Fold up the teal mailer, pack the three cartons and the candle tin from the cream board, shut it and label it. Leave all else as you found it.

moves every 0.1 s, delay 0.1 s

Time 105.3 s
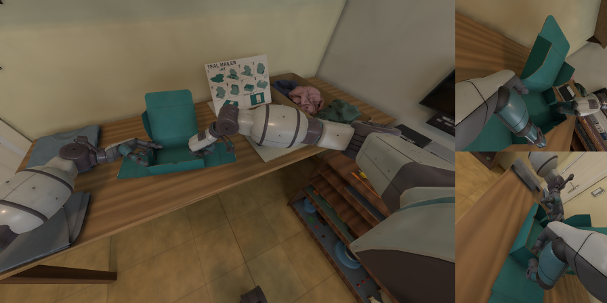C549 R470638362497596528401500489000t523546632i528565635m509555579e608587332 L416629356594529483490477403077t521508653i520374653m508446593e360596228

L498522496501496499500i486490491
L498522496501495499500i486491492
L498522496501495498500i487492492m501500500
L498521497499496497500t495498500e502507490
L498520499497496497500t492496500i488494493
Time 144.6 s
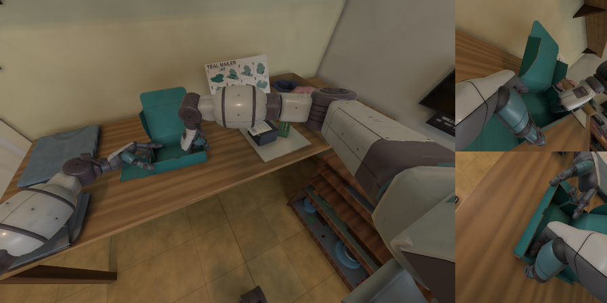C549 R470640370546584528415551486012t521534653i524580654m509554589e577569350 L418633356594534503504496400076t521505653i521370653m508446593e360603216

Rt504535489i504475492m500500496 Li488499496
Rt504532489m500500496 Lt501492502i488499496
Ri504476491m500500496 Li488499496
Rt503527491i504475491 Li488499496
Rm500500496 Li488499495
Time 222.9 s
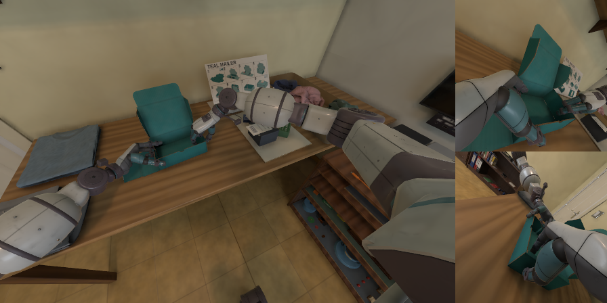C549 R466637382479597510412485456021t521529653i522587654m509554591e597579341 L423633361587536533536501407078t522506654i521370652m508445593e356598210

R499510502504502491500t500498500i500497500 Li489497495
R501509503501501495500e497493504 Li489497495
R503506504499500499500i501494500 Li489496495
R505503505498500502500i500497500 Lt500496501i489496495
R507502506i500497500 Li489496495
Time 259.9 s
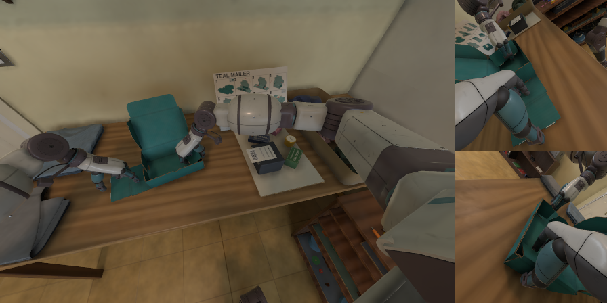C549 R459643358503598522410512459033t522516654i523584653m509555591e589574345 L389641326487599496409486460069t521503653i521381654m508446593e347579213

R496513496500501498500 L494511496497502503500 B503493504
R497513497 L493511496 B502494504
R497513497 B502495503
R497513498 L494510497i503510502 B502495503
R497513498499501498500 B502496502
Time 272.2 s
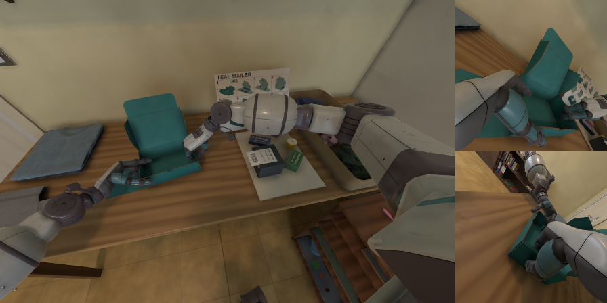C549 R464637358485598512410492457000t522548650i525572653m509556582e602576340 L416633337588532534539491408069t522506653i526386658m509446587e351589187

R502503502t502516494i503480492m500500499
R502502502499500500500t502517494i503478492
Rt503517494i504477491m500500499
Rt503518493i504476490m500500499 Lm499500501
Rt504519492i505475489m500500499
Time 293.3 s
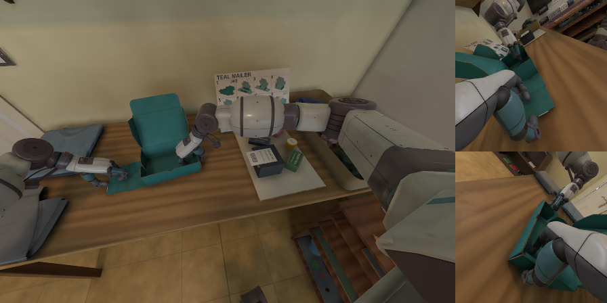C549 R460642356505598520406511469030t522523653i522592654m508554593e591574345 L379646332508600503406509466025t524475635i526413635m508446593e348578216

Ri497527499 Lt500492497
Lt500492496
Rt500502500i497528499 L503501504t500491496
L505494505500500498500
L508488506501500496500t500490496
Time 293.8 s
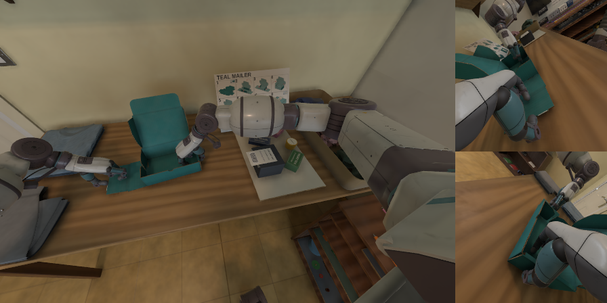C549 R460642356505598520406511469030t522523653i522592654m508554593e591574345 L378645332508600504406509467024t524474634i526413635m508446593e348578216

L511483507502500494500e499496500
L514483507502501492500t500489496e500499500
Rt500502501 L518484509503501491500e501502501
L520488509503501490500t500490497e502506501
L521491510503500488500e503508502
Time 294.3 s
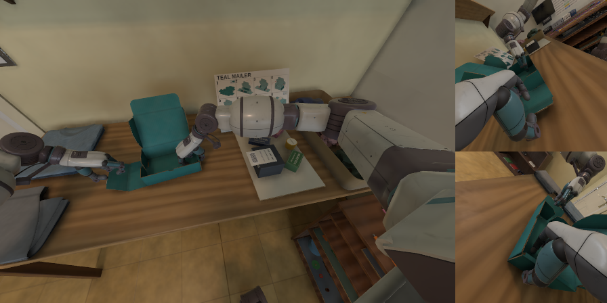C549 R460643356505598520406511469030t521523653i522592654m508554593e591574345 L382636334517598507407519467021t524470631i526413635m508446593e348577216

L516492509503500487500
L500487503504500487500t501499502
L484482497504500487500t501502503
Rt500500499i497526500 L472488493504500488500t500506504
L472499493503500490500t500507503
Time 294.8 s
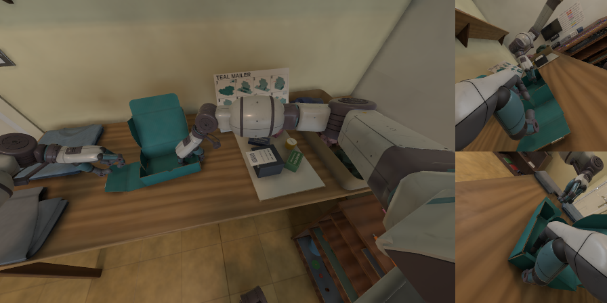C549 R459642356505598520406511469030t522524654i522593654m508554593e591574345 L386626335538591514414541469014t525464631i526413635m508446593e348580213

Ri497525500 L481505496
Lt500503500
hold
hold
Ri497527499 L496505501500500499500
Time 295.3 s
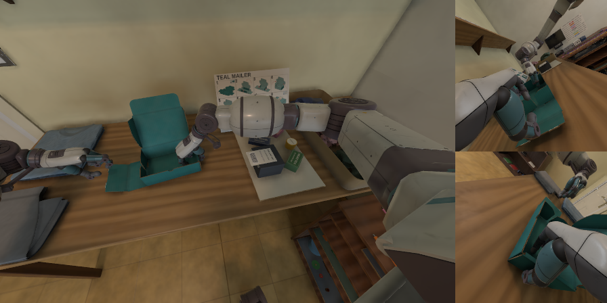C549 R459642356505598520406511469030t521523653i522592655m508554593e591574345 L380626333544588516417547470020t524470633i526413635m508446593e349582212

L486516496e500501498
L477528491500500498500e501505497
L479532492e502508500
L491531497e504511502
Rt500500499 L504525504500500499500e505510504
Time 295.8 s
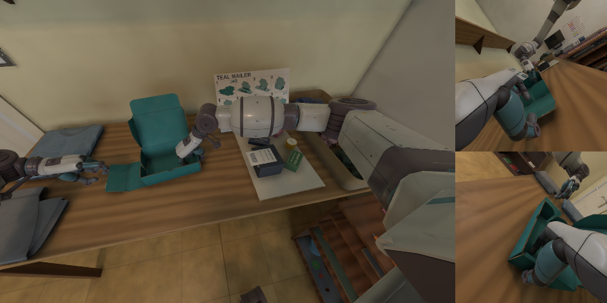C549 R460642356505598520406511469030t521523653i522592655m508554593e591574345 L374633329546587517418549471021t524470633i526413635m508446593e349583211

Rt500500499i498528499 L511521507500500498500t500499500i500501500
Rt499500500 L513514508501500495500t500495500i500504500
Rt500500501 L512510507502500493500
L506505505502500494500i500504500
Lt500502500i499500500
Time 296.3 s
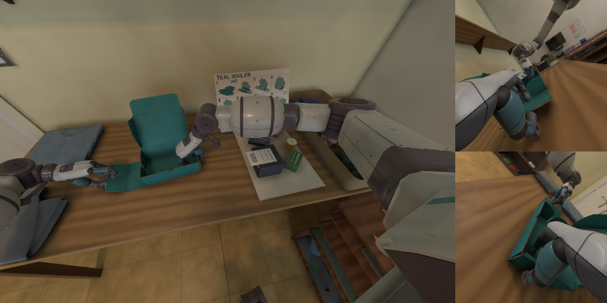C549 R459642356505598520406511469030t521523653i522592655m508554593e591574345 L379641331551584518421554472016t524467633i526416635m508446593e352589213

Lt500501499i500502499m500500499
Ri497529498 Lt500497499i501504499m500501496
Lt500493498i501507498
Lt501493498i501506498m500500496
L499503502t501494499i501506499m500500496
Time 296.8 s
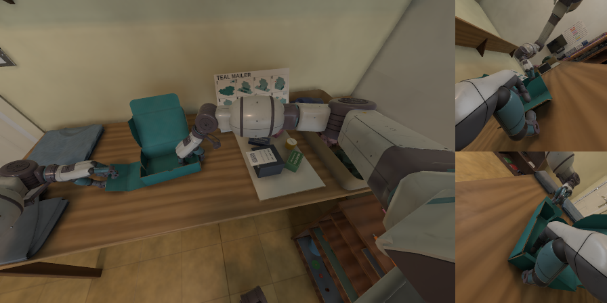C549 R459642356505598520406511469031t521523653i522593654m508554593e591574345 L380641331553583519422556472010t524464632i526421634m508446590e353590213

Lt500495499m500500496
Li500504500m500500496
Lt500496499i500504499m500500496
Lt500496499i500504499m500500496
Lt500495500i500504500m500500496
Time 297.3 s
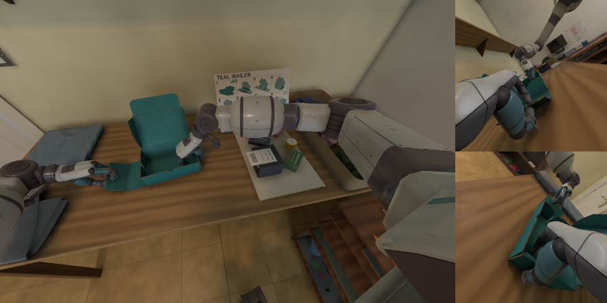C549 R460643356505598520406511469031t521523653i522593654m508554593e591574345 L380641331553583519422556472000t525457630i527428632m508446583e353590213

Lt500495500i500504500m500499497
hold
Lt501495499i501505499m500498499
Ri498528500 L500502503499500501500
L507492505497500507500t501494498i501506498
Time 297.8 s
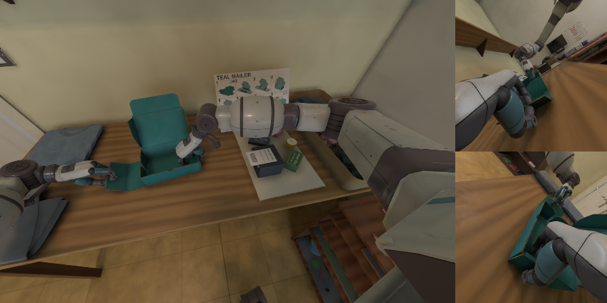C549 R459643356505598520406511469031t521523653i522593654m508554593e591574345 L380641331553583519422556473000t525454631i528431633m508445579e353590213

Ri498527500 L515482508495500514500
L519477510494500518500i501506497
L518477509493500518500t500495498e489470505
Ri498528499 L515477508493500518500t500495499e490470509
L513477508493500518500e492471511
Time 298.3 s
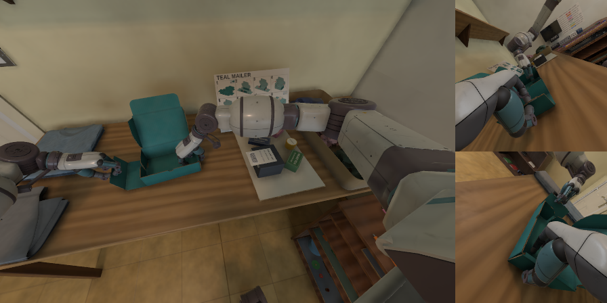C549 R459642356505598520406511469030t521523653i522592655m508554593e591574345 L386633334533593512412536469000t525452631i528432634m508444579e349581214

L515478509494500518500i501506497e495475515
Ri498529499 L519479510494500518500t501494498e498476521
L523482511493500518500i501507497e501478526
Ri498529498 L525485512493500518500e504481532
L527489513493500518500e506482534
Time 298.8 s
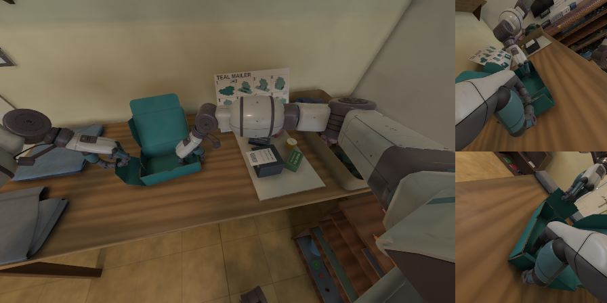C549 R459642356505598520406511469030t521523653i522593655m508554593e591574345 L395622336502600501406502466000t524451632i528432635m508444579e347568222

L528492514493500518500e509483538
L528495514493500518500e513484542
R499520501 L528500513493501518500e516486543
L524506511493501518500e517488541
Ri498522500 L519511509494500517500
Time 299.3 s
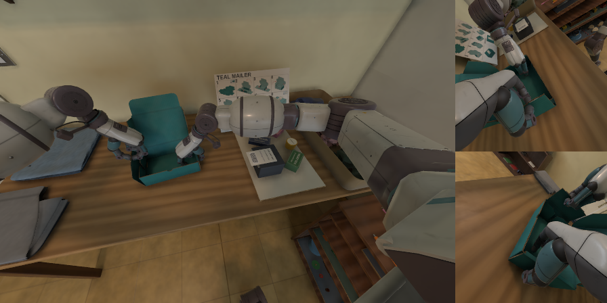C549 R459642356505598520406511469034t521523653i521599654m508554593e591574345 L408618341471595490410469468000t525451632i528433635m508444579e352560241

Ri499520500 L510511506496500511500
Ri499519500
Ri499517500
Ri499516500
Ri499515500 Lt501493498i502508496
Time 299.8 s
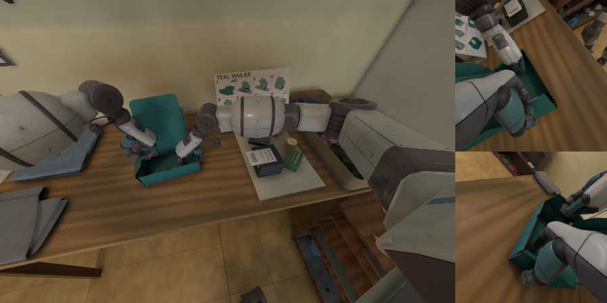C549 R459642356504598520405510469034t521523653i521599655m508554593e592574345 L412619343455588485417453470000t525452632i528432635m508444579e357557251

Ri499515500 L499505502
Ri499514500 Li501507497
Lt501499504i499498507m500501501
Ri500512500 Lt499520518i495475519m500501505
Ri500512499 Lt497544521i494449518m500502509
